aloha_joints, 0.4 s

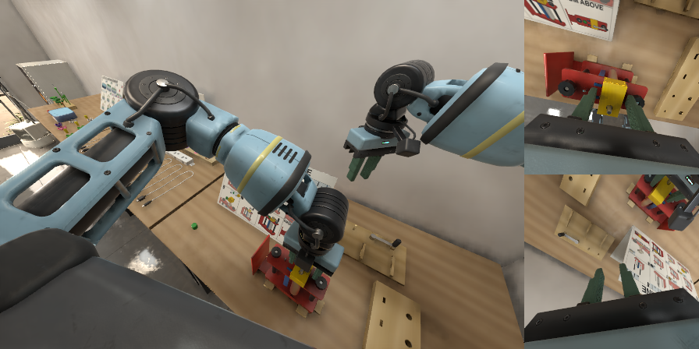R joints 114 22 -84 79 -84 100 -152, 529 -101 328, 1 1 -100, -51 86 1, 28. L joints 121 6 -114 111 -82 64 82, 337 -16 165, 0 0 -100, -30 -95 0, 52. Torso joints 485. Base. Camera 136 26 616, 72 24 -65, 31 -95 0
[2.111, 0.108, -1.997, 1.939, -1.435, 1.116, 1.436, 0.47, 1.983, 0.375, -1.462, 1.388, -1.465, 1.743, -2.645, 0.26, 0.485, 0.000, 0.000, 0.000]

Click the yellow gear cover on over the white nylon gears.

[2.109, 0.107, -2.000, 1.938, -1.439, 1.114, 1.438, 0.24, 1.983, 0.375, -1.462, 1.386, -1.465, 1.743, -2.646, 0.26, 0.485, 0.000, 0.000, 0.000]
